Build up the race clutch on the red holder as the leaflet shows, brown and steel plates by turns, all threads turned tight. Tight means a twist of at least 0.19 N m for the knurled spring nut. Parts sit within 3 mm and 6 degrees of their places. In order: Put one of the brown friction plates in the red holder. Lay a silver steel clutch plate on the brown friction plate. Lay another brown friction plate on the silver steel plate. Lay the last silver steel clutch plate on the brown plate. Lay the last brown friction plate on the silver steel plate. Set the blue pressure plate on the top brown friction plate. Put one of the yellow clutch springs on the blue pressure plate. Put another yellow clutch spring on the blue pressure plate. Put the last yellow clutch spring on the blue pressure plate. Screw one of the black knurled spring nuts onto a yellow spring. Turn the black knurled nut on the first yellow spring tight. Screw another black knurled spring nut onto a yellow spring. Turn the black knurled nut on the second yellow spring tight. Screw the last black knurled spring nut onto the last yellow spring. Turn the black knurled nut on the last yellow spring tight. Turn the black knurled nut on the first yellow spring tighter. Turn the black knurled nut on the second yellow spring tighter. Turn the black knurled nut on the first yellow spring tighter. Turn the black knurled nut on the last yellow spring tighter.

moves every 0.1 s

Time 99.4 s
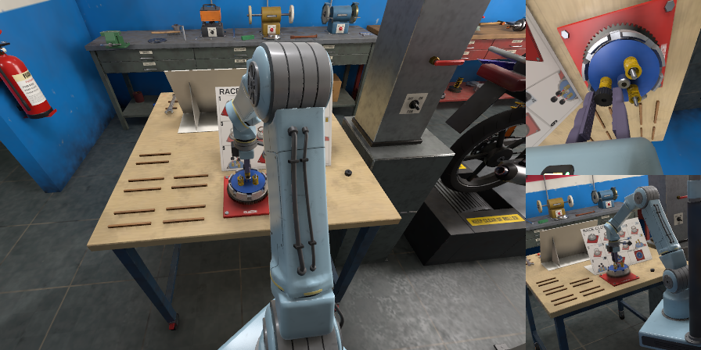C541 R480626400500600500503500400024e503530335 E460542

R493500502500555501500
R493500503500555501500
R494500504500554500500
R495500505500556500500
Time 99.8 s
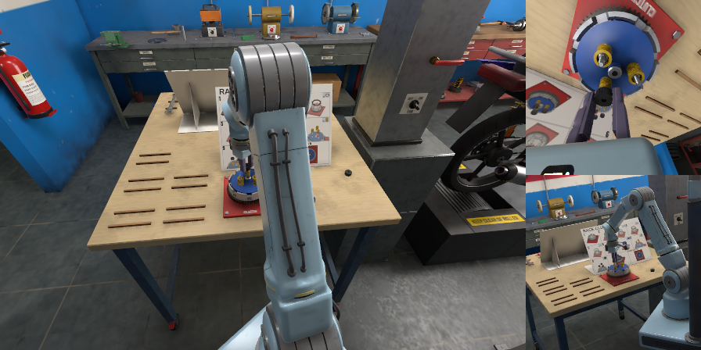C541 R478626401500600500428500430024e496531335 E460542

R496500506500557501500
R498500507500557501500
R499500507500559500500
R501500507500559500500
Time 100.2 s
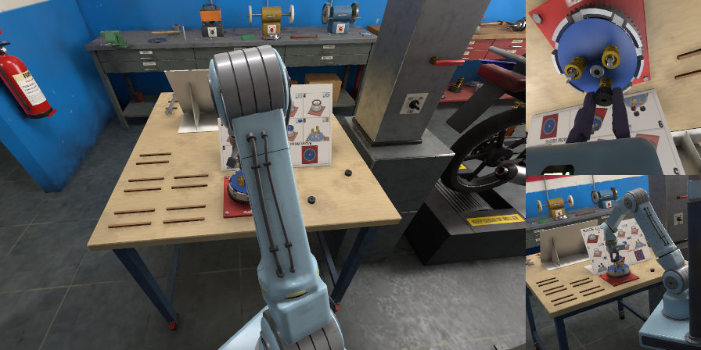C541 R477626403500600500400500509024e489532335 E460542

R502500507500559500500
R503500506500559500500
R505500505501559500500
R506500504501559500500
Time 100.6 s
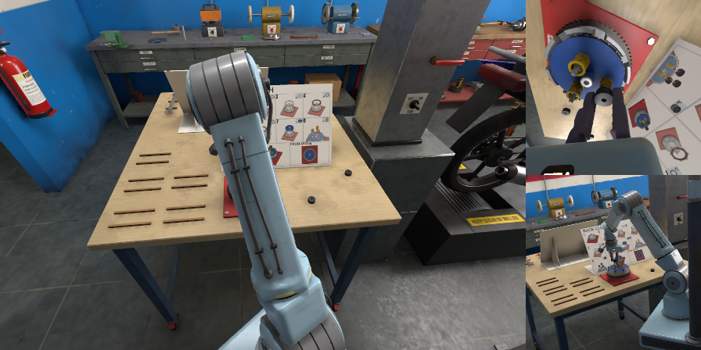C541 R478626405500600500444501583024e482535335 E460542

R506500502501561501500
R507500501501560501500
R507500499500559500500
R506500498500559500500
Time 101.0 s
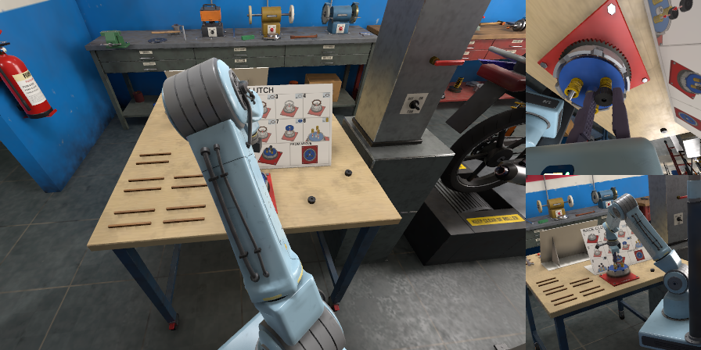C541 R481626406500600500531500595024e474538334 E460542

R506500496500559500500
R505500495500559500500
R503500494500560500500
R502500493500558500500
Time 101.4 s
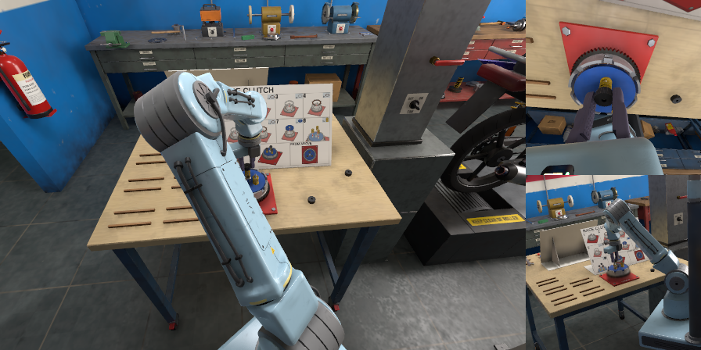C541 R483626404500600500594500535024e464542332 E460542

R500500493500559500500
R499500493500555500500
R499500496500534500500
R500500498500513499500
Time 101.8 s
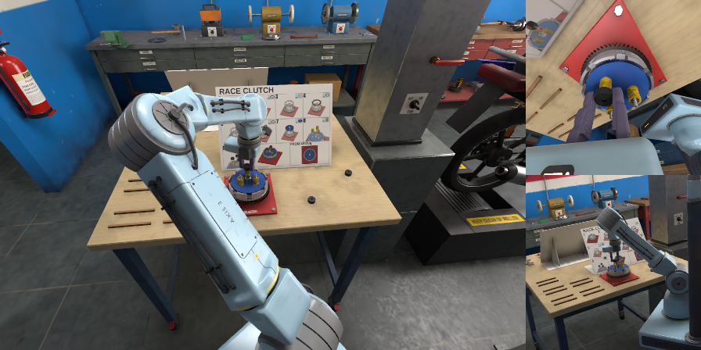C541 R483626402499600500593501462024e453549331 E460542

R500500499
hold
R500500499500499500510
R501500499
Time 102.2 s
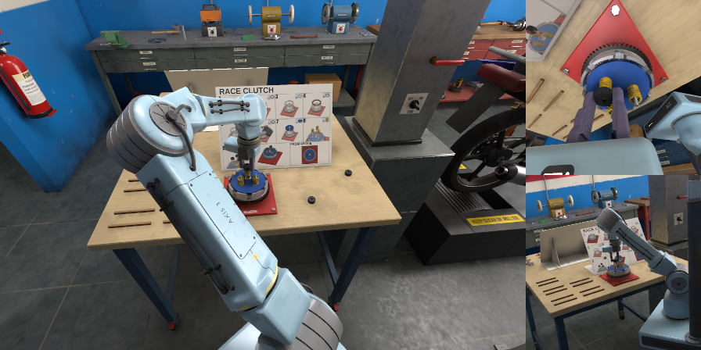C541 R483626402500600500592500461027e453549331 E460542

R502500499500495500500
R503501503500475500500
R503500506500453500500
R502499508500443499500
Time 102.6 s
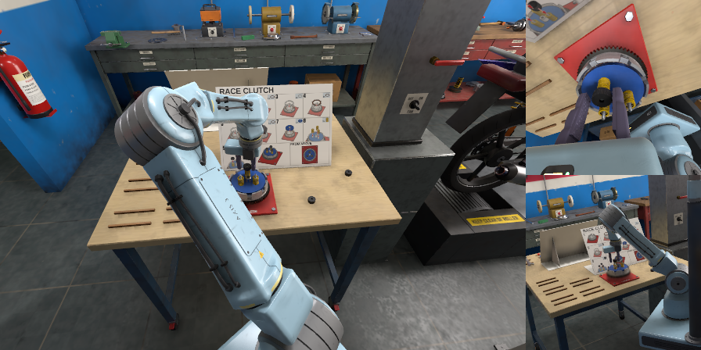C541 R484627403499600500600501497034e458545332 E460542

R499499508500441499500
R496500508500441500500
R496500507500441500500
R494500505500440500500
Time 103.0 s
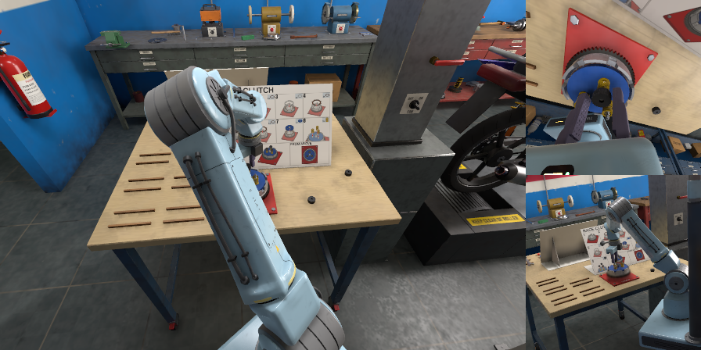C541 R482626406500600500564500577034e470539334 E460542

R493500504499442500500
R492500503500441499500
R492499501500442500500
R492500498500441500500
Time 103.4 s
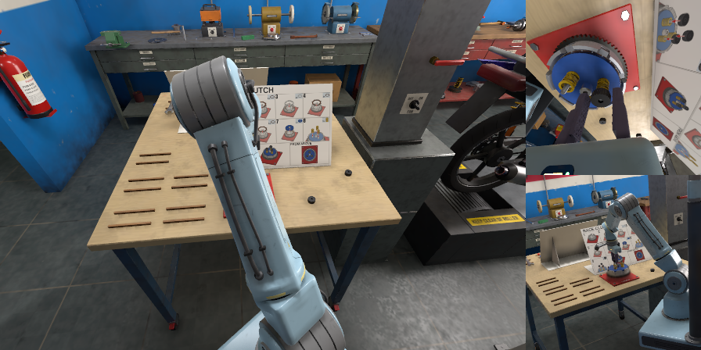C541 R479626407500600500481500598034e478536336 E460542

R493500497500441500500
R493500495500441499500
R495500494500441499500
R496500493500440500500
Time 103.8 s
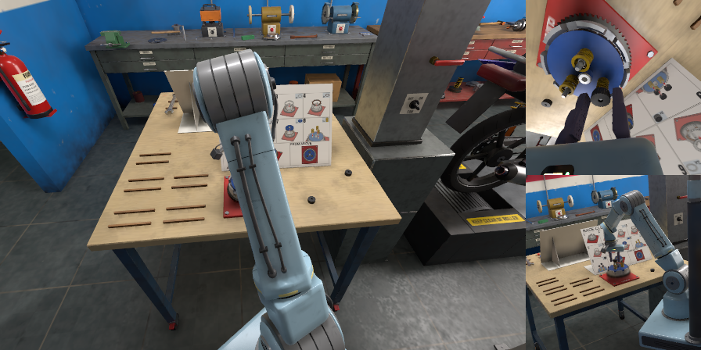C541 R476627405500600500412500547034e486534335 E460542

R498500493500440500500
R499500492500442499500
R501500492500444499500
R503499493500444500500
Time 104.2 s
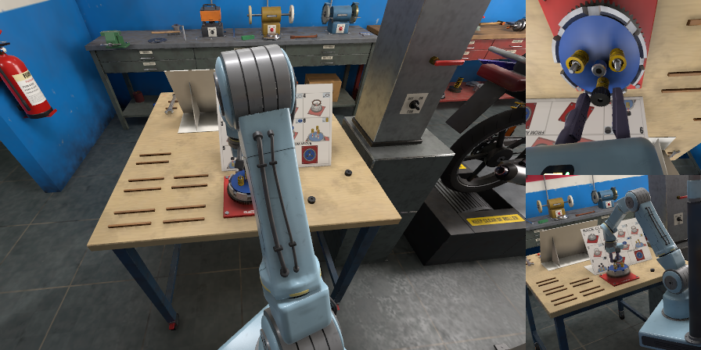C541 R476627402500600500408500461034e493532335 E460542

R505500493500443500500
R505500495500445500500
R506500496500445500500
R507500497500445500500
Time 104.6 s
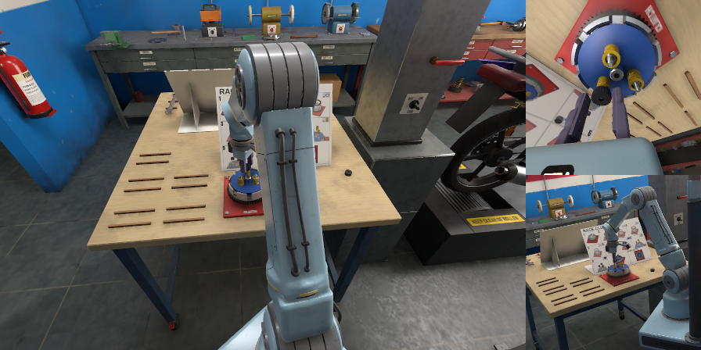C541 R479626399500600500468500405034e500530335 E460542

R507500499501447500500
R507500500501447500500
R507500501500447499500
R507500503500447499500
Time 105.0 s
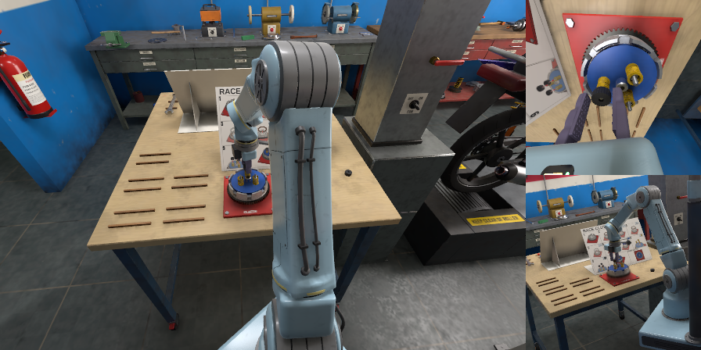C541 R481626399500600500546500411034e506530336 E460542

R506500505500446500500
R505500505500450500500
R501500504500468500500
R498500502500493500481
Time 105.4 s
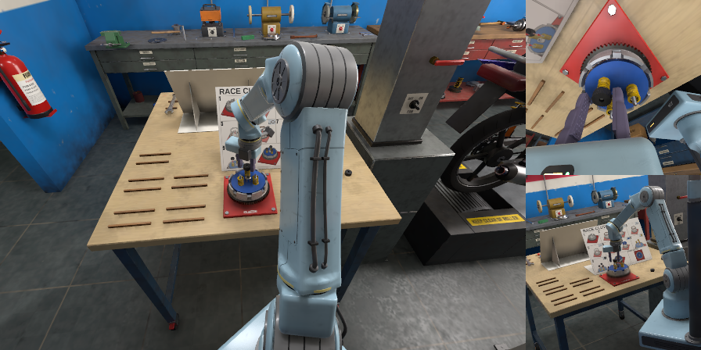C541 R483626401500600500592500460034e512532338 E460542

R496500499500521500500
R496500497500543500500
R494500496500552501500
R494500497500555501500
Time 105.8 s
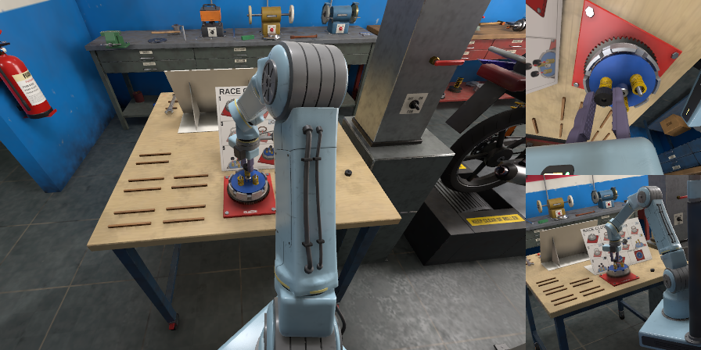C541 R482626400500600500560500420024e508531337 E460542

R493500498500554501500
R493500499500556501500
R493500501500555501500
R493500502500554501500
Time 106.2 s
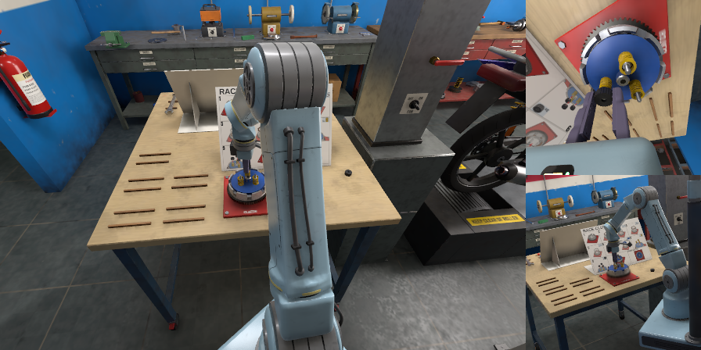C541 R479626400500600500482500402024e501530335 E460542

R493500503500554501500
R494500505500556501500
R495500506500557501500
R496500506500556500500
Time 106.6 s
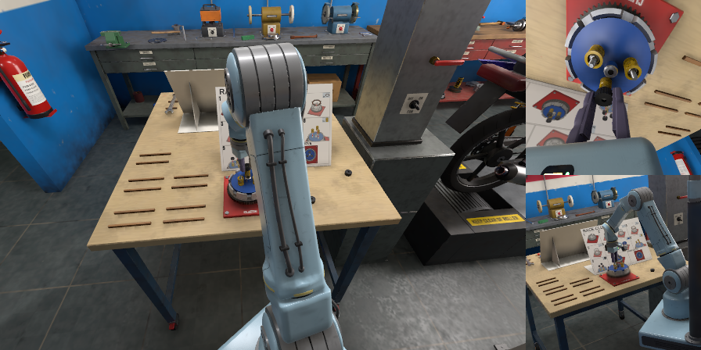C541 R477627401500600500416500446024e495531335 E460542

R497500507500558500500
R499500507500558501500
R500500507500559501500
R502500507500560501500
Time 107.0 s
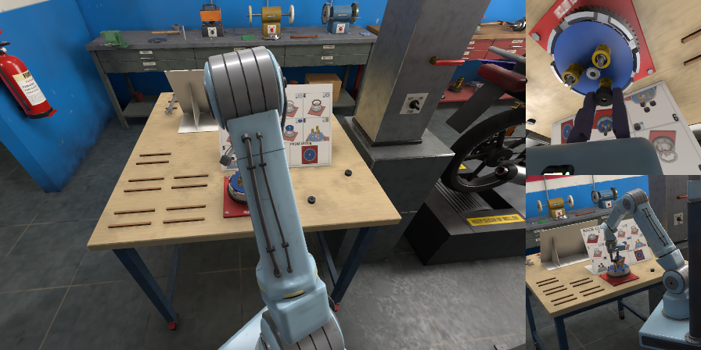C541 R477627404500600500405500531024e487533335 E460542

R503500506500560501500
R505500505501561500500
R505500504501560500500
R506500503500559501500
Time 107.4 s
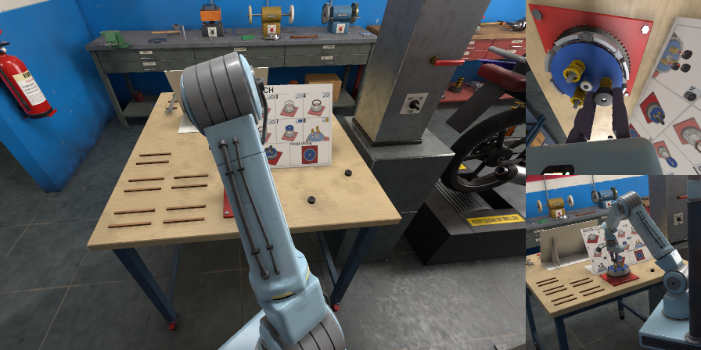C541 R479626406500600500466500594024e480535335 E460542

R506500501500558501500
R506500500501559500500
R506500498501559500500
R505500497500560500500
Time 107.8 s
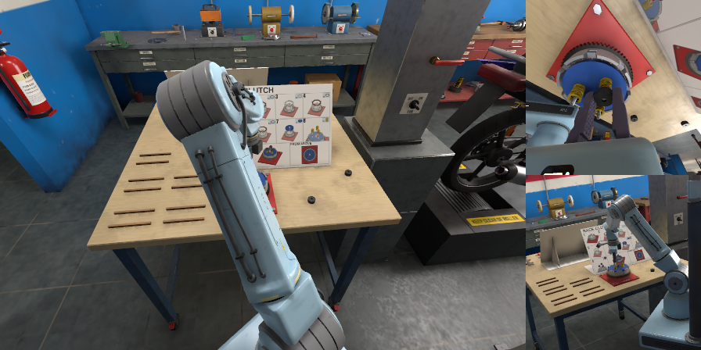C541 R481626405500600500552500586024e472538334 E460542

R504500495500559500500
R503500494500560500500
R502500494500560500500
R500500494500559500500
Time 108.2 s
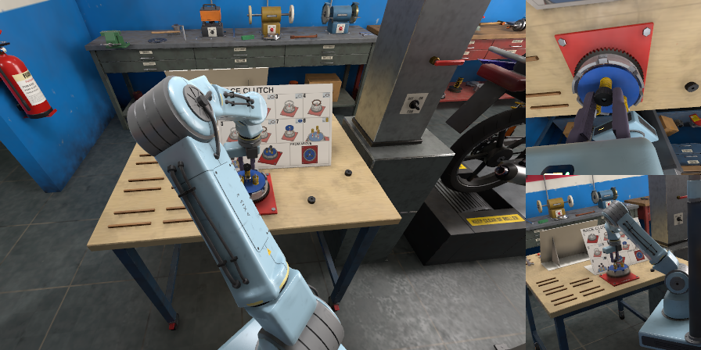C541 R483626403500600500599500513024e461544332 E460542

R499500494500555500500
R499500496500535499500
hold
R500500500500501500500
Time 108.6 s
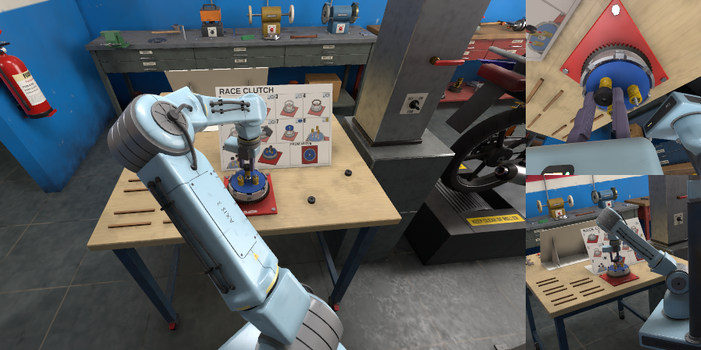C541 R482626402500600500592500461024e453549331 E460542

hold
R500500500500500500510
R501500499
R502500499500495500500
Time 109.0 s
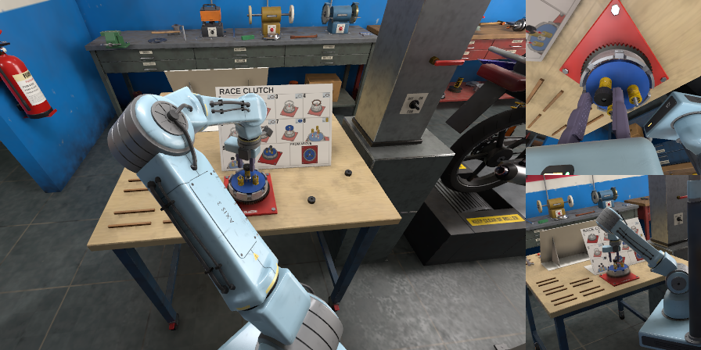C541 R483627402500600500592500461034e453549331 E460542

R503500502500475500500
R503500506500453500500
R501500508500443500500
R499500508500441500500
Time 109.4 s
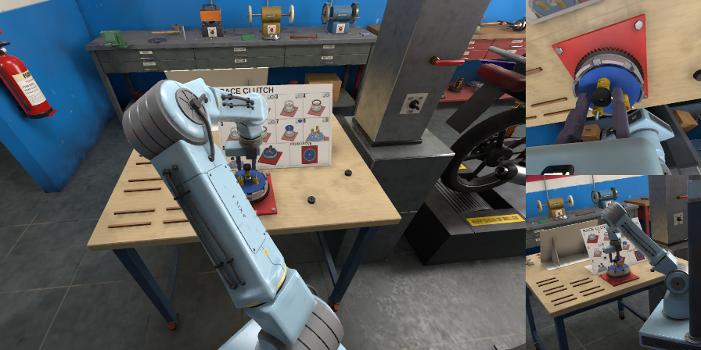C541 R483627404500600500598500519034e462543332 E460542

R497500508500441500500
R496499507500442500500
R494499505500440500500
R493500504500441500500
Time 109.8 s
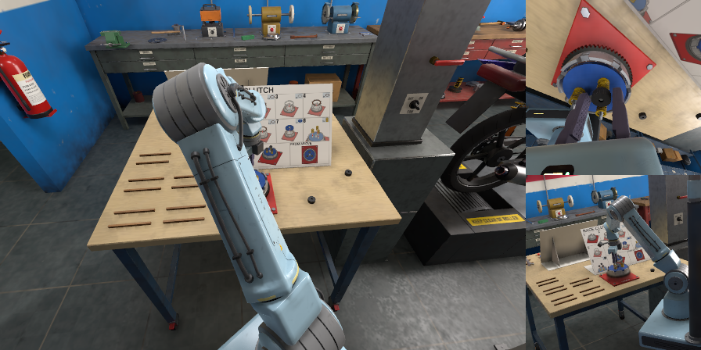C541 R482627406500600500546500589034e473538335 E460542

R492500503500442500500
R492500501500441500500
R493500498500441499500
R493500497500440499500
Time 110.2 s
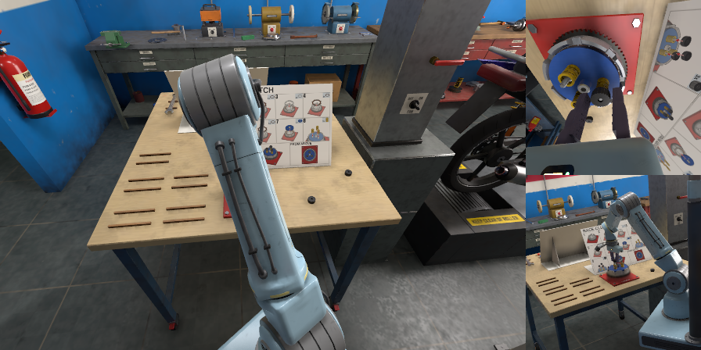C541 R478627407500600500460500591034e480536336 E460542

R493500495500441500500
R494500494500441500500
R496500493500440500500
R498500493500442499500
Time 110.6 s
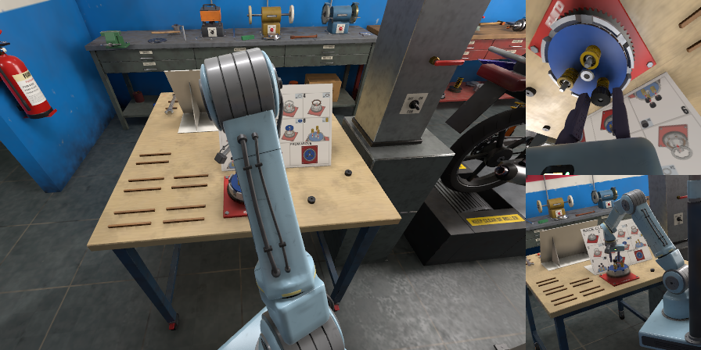C541 R476627404500600500403500525034e488533336 E460542

R500500492500442499500
R500500492500442500500
R502500493500443500500
R504500493500444500500
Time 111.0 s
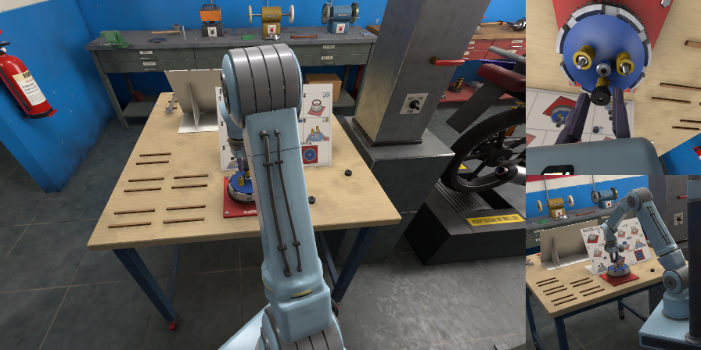C541 R476627401500600500418500443034e495531335 E460542

R506500494500444500500
R507500496500446500500
R507500497500446499500
R507500499501446499500
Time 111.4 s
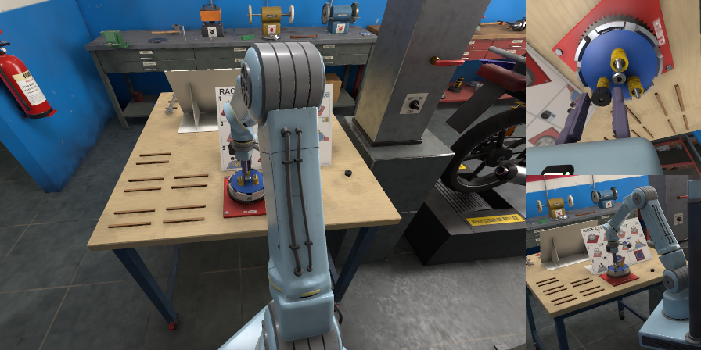C541 R479627399500600500487500401034e502530335 E460542

R507500500501446500500
R507499502500446500500
R507500503500446500500
R506500504500447500500
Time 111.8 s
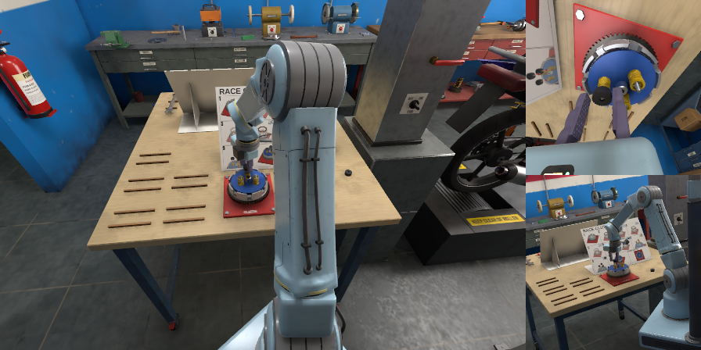C541 R482627400500600500564500423034e509531337 E460542

R505500505500451500500
R501500505500469500500
R498501502500492500481
R496500498500521500500
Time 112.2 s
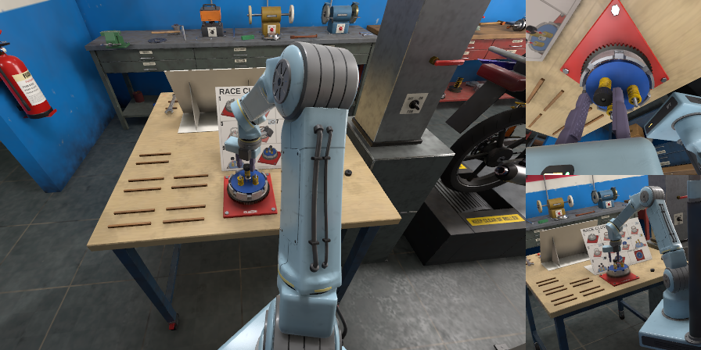C541 R483627401500600500592500460032e512532339 E460542

R496500497499544500500
R495500497500553500500
R494500497500554500500
R494500498500554501500
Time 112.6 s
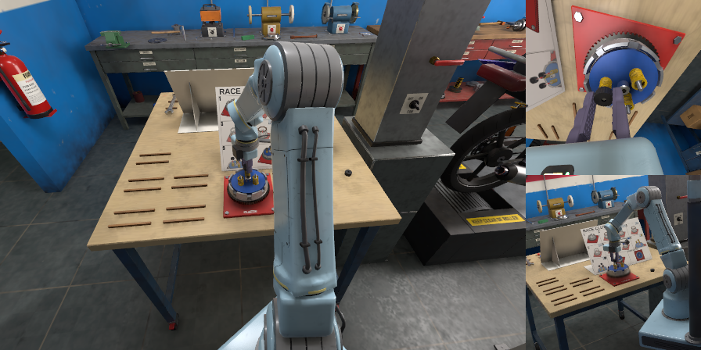C541 R481627400500600500542500409024e506531337 E460542

R494500500500554501500
R494500501500553500500
R494500502500554500500
R494500503500554501500
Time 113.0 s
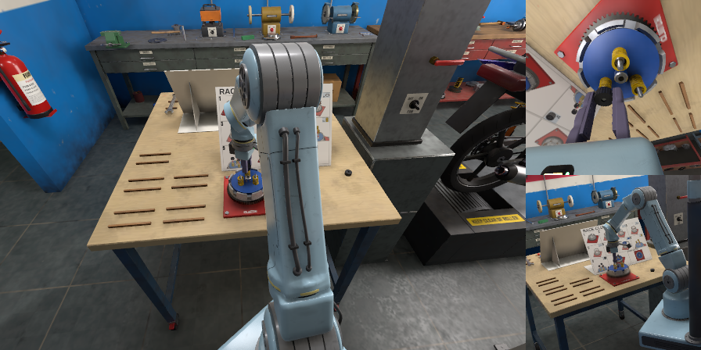C541 R479627400500600500462500407024e500531335 E460542

R495500504500555501500
R495500505500557501500
R497500506500556500500
R498500506500555500500
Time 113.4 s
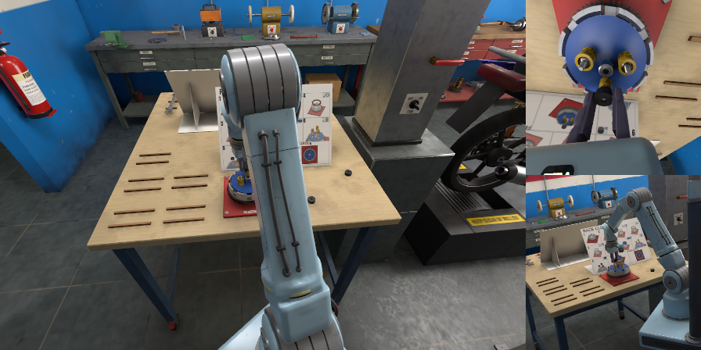C541 R477627402500600500406500466024e493532335 E460542

R499500507500558501500
R501500507500559501500
R502500506500559501500
R503500506500558501500
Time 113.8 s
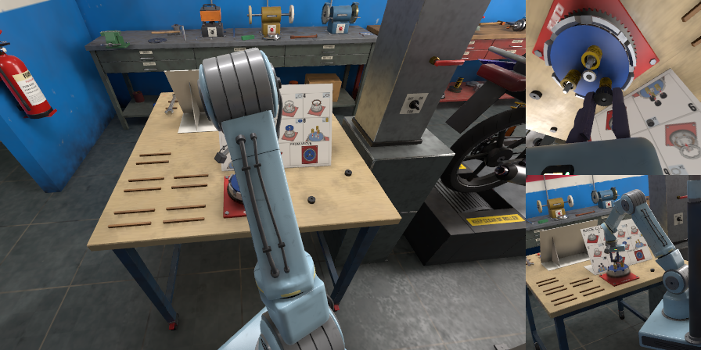C541 R477627405500600500414500551024e486534335 E460542

R504500505500559501500
R505500504500560501500
R506500502500560500500
R506500501501559500500
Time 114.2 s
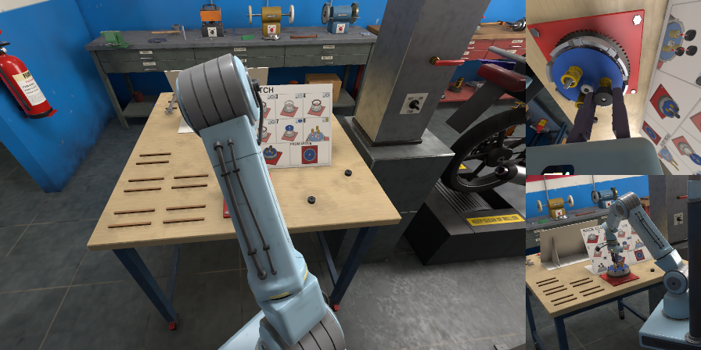C541 R480627406500600500486501599024e478536335 E460542

R506500500501560500500
R505500498501560500500
R505500497501560500500
R504500496501560500500
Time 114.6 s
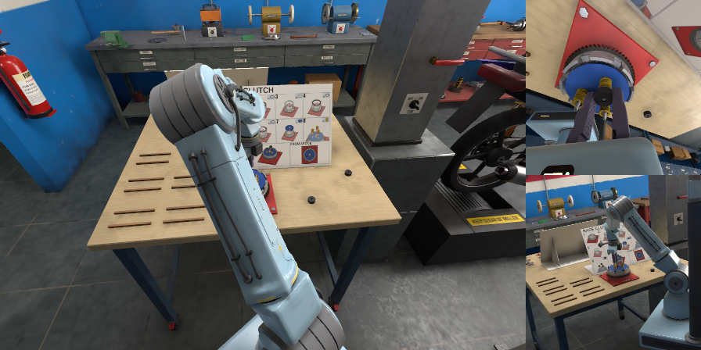C541 R482627405500600500569500573024e469539334 E460542

R503500495501560500500
R502500495501561500500
R500500494500561500500
R499500495500556500500
